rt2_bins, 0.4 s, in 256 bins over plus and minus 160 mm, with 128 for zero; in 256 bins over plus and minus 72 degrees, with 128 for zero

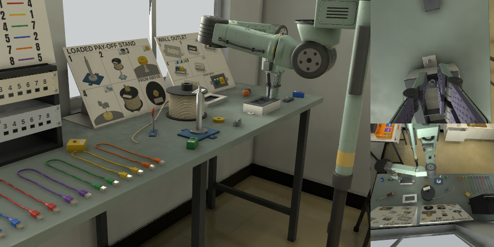R 423 -411 56, 0 0 -100, -89 45 0, 15. Base. Camera 94 1282 464, 37 -88 -31, -92 -39 1

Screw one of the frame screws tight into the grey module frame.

0 132 128 128 128 128 219 223 128 128 128
